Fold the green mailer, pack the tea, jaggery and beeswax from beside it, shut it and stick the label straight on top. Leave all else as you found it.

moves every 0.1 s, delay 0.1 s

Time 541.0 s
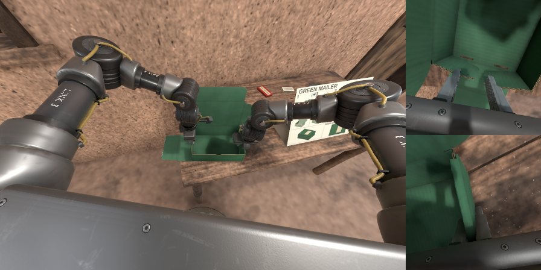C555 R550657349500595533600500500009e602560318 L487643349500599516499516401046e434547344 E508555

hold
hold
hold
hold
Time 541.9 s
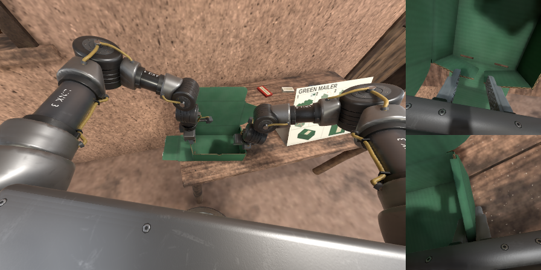C555 R550658351500592538600500501009e603561318 L487644350500599516499516401046e434547344 E508555

R500513502
R500514502
R500513502
R500513502504500500497
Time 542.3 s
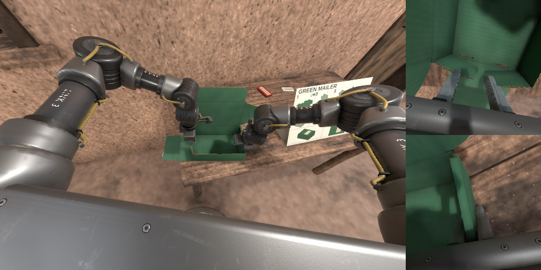C555 R550658351499592538600501501013e604562317 L487644350500599516499516401046e434547344 E508555

R501513502
hold
hold
hold
hold
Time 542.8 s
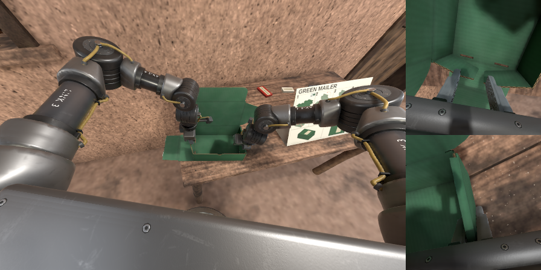C555 R550658351499592538600501501011e604562317 L487644350500599516499516401046e434547344 E508555

R501514502505500499495
hold
R501515502
R501516502
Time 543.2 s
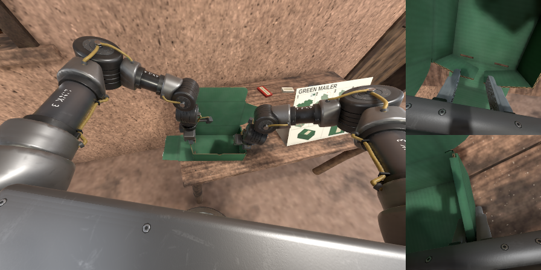C555 R551658351499592538600501501009e604562317 L487644350500599516499516401046e434547344 E508555

hold
hold
R502515503505500499510
R504515504505500498512
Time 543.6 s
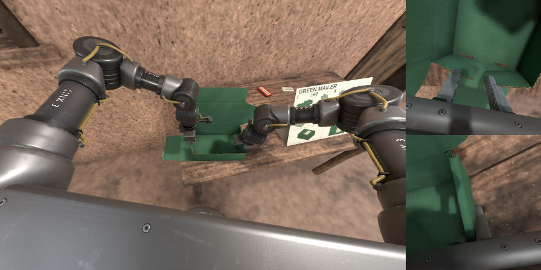C555 R551658351500592538600500501009e604562318 L487644350500599516499516401046e434547345 E508555

R505515504505502495500
R506516503505503492515
R504515503505504491500
R503516503505504491500
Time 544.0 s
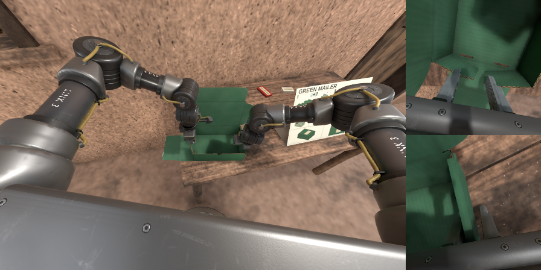C555 R552659351508592537600492498024e599562320 L487644350500599516499516401046e434547344 E508555

hold
R500517504
hold
R500517504506504496500
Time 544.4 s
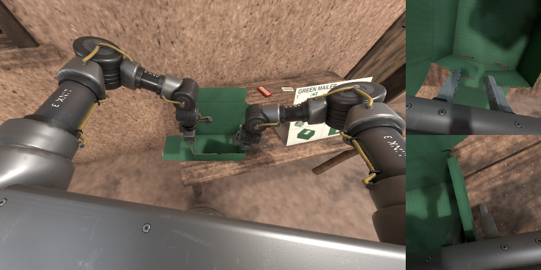C555 R552659351510592537599489499024e597562321 L486644350500599516499516401045e434547345 E508555

hold
hold
R498506503506502500512
R497496503505501504530
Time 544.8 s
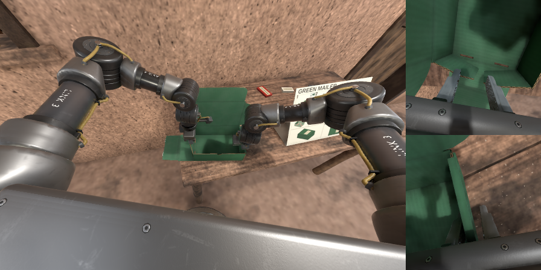C555 R552658351509592537600490499025e597562320 L486644350500599516499516401045e434547344 E508555

R495492501502500507500e514492496
R494491498497498508500e516490495
R496495497497498506500e512495495
L501507501
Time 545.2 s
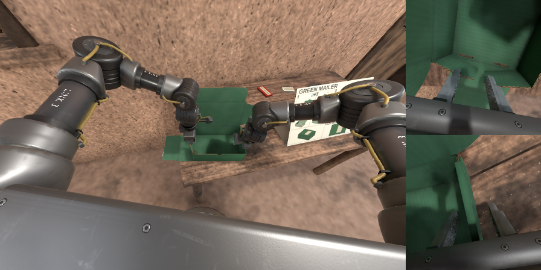C555 R550655350499594535600500501054e603559318 L486644349500599516499516401045e434547344 E508555

hold
hold
hold
hold
R495503497495500500520 L486495499496501500497
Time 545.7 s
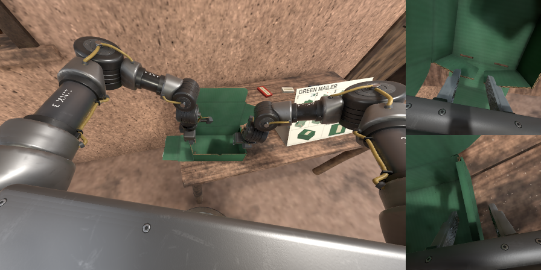C555 R550656350499593536600501501054e604560317 L487644349500599516499516401045e434547344 E508555

R490504494490500500526 L469486497494501500489
R486506492488500499500 L449486496492501499500
R485507492490500498500 L437496493490501500493
R486510493493500498500 L434510493491500500500
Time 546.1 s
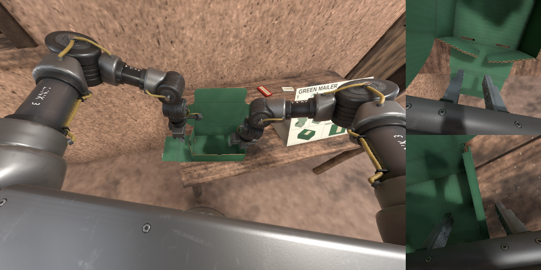C555 R545658347500597523600500501080e597560319 L469640347500600506497506400029e415544341 E508555

R490513496495500499500 L440523495494500500500e447512484
R496516498 L447536496497500500500e457521485
R500515499e497508500 L454542498e466524486
R501513500e497508500 L471531499e481519490
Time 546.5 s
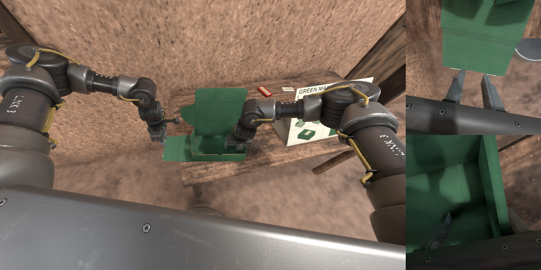C555 R542661346500598519600500502080e594562321 L447652346500600500497500400029e397551335 E508555

Re496509500 L487514501
hold
hold
hold
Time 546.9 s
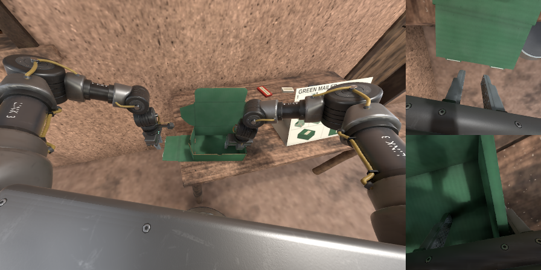C555 R542661346498598519600502502080e595563320 L444655346500600500497500400029e394553334 E508555

hold
hold
L502500502
hold
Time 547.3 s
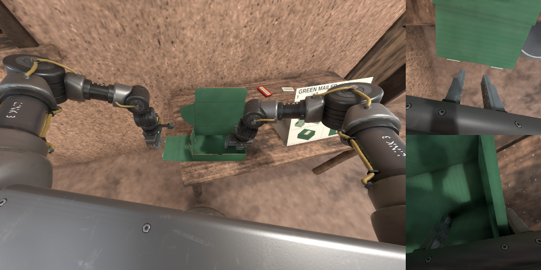C555 R543661346498598519600502501079e595563320 L444655346500600500497500400029e395553334 E508555

L502501502
hold
hold
hold
L500511501499501500500
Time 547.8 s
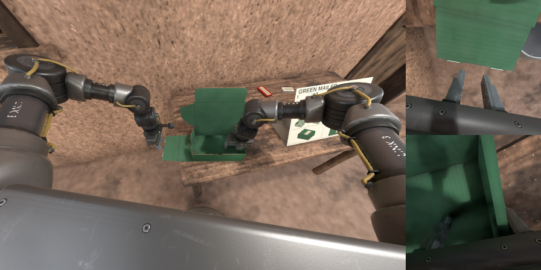C555 R543661346498598519600502502079e595563320 L445655346500600500497500400029e395553334 E508555

L500520501
L502520501498500500500
L506513502498500500500
L508506502
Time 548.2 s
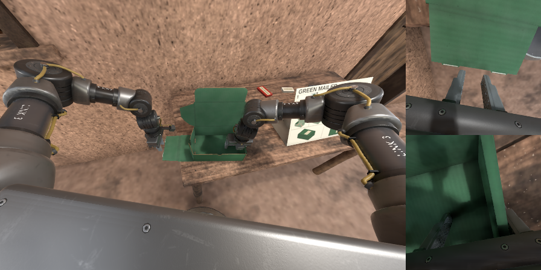C555 R543661346498598519600502502079e596563320 L445661346500600498497499400029e397557335 E508555

L509503501501500500500
L509498501508500500500
R502512500 L509496501514500499500
L509495501513498498500
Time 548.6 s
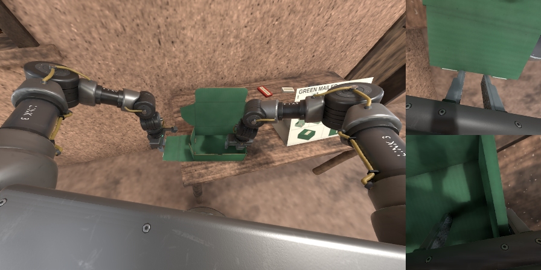C555 R543661346498598519600501502079e596563320 L447661346498600505497505400030e399558335 E508555

L510497500507496497500
R502512500500501497500 L509499500503494497500
L509499500501494497500
R501512500 L508496501500496497500
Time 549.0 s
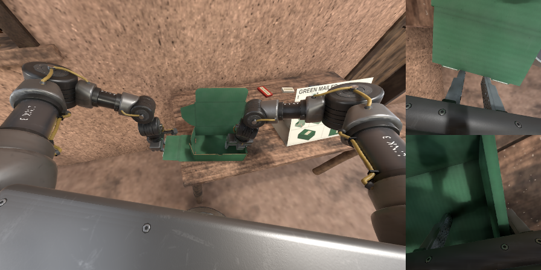C555 R543661346498598519600502501079e596563320 L447660345498599515504515401029e398558335 E508555

L509493501498499496500
L512489502491503492500
L516485502486505485500
L524480503488505474500
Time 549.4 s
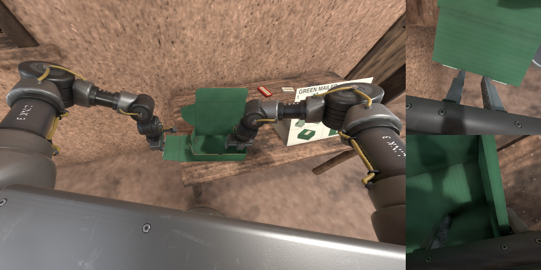C555 R543661346498598519600502501079e596563320 L448657345502600507504507400029e394555333 E508555

L531477503495502465500
L537481502499501460500e452515465
L536491503501500462500
L525507503501500471500
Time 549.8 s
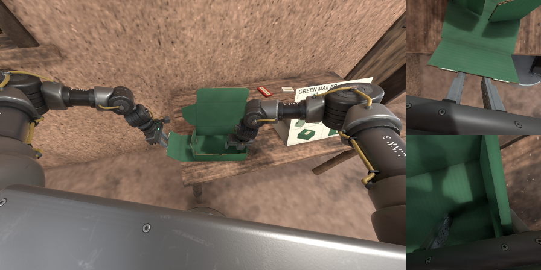C555 R543661346498598519600501501079e596563320 L459650346545589500501499400029e376560322 E508555

R499512500 L515521502501499482500
L509526502500499491500
L506522502
L505506502500500501500
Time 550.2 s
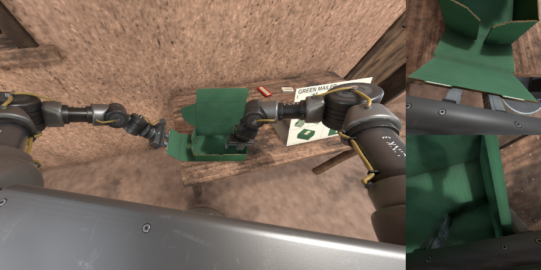C555 R543661346498598519600502501079e596563320 L464656346563577501502500400029e375568318 E508555

L506490501500500504500
L510478502500500507500
L511477502500500508500
L509483502500500506500
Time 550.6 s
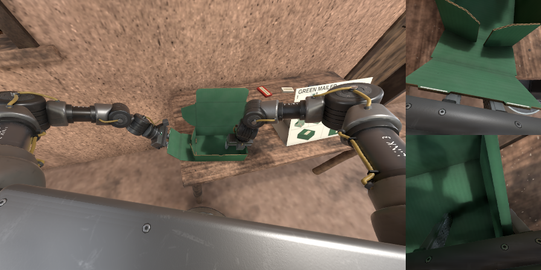C555 R543661346498598519600501501079e596563320 L467653346559581501502500400029e378565322 E508555

hold
L504499501
L503501502
hold
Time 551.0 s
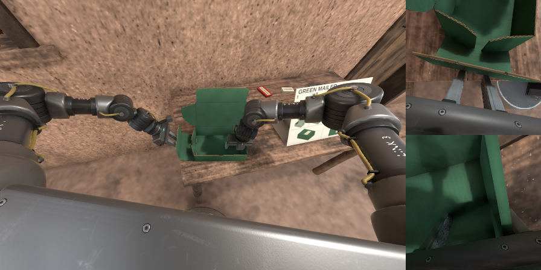C555 R543661346498598519600501501079e596563320 L468649346555583501502500400029e379563323 E508555

L504498503498495500507
L510490504493482501500
L517484506489468500511e508494507
L523483506488459497500
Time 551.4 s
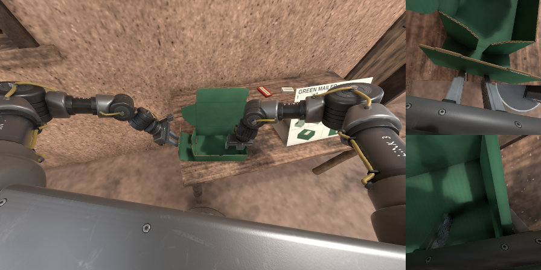C555 R543661346499598519600501501079e596563320 L471646347554584505517495402040e380562324 E508555

L526486505487454492505
L528489504486452489500
L527493503485454487507
L525494503485458488500
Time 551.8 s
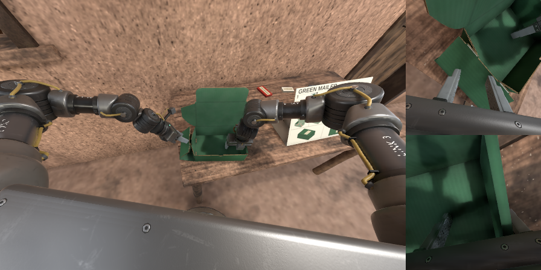C555 R543661346498598519600501501079e596562320 L481640348554581524569474432052e385565327 E508555

L522497503485463490503e524504514
L524503505486470494500
L525513505488478501500
L520523502491485512500
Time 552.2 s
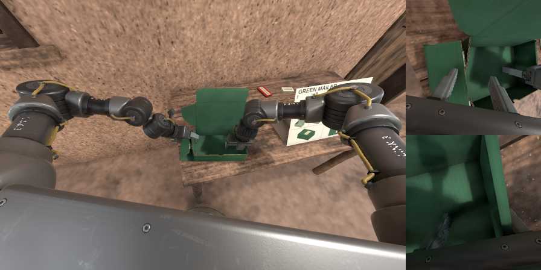C555 R543661346498598519600501501079e596563320 L490640349549580533587456477056e398567334 E508555

L514529500493489522500
L508529499493490530503
L502527499493490532500e602483515
L496524498493491530497e593482504
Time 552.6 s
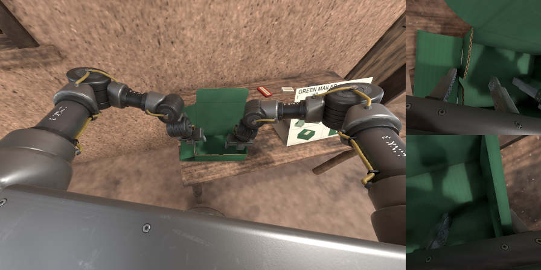C555 R543661346498598519600501501079e595563320 L495650348517594530599483496059e433562343 E508555

L491521499494492525486e574485497
L489517500496494519500e552488495
L488513501497497512486e532494495
L488509502498499506500e512495498
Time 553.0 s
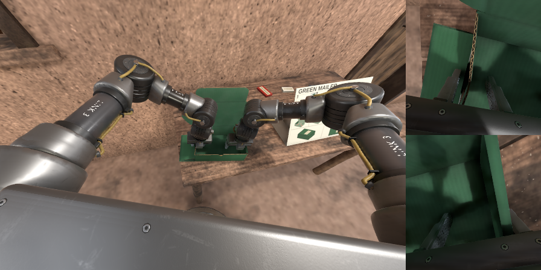C555 R543661346498598519600502501079e595562320 L493657347485596524599514505038e455557342 E508555

L490506503499500501484e499500500
L490505503
L492505503500501497488
L494505504501502493500
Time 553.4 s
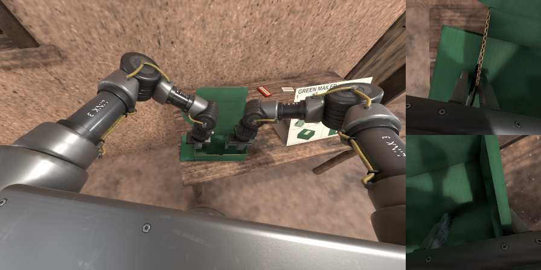C555 R543661347498598519600502501079e595563321 L489658348482596524598517505015e454556343 E508555

L498503505504502489500
L498499508509503489500
L498497509512503491495
L498497508512502495500
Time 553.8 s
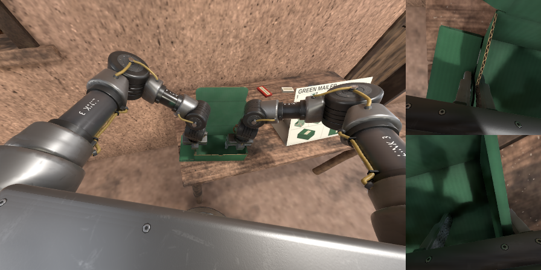C555 R542661346498598519600502501080e595563320 L490657349497595532600503502004e445556344 E508555

L497498507510500499500
L498499505
hold
hold
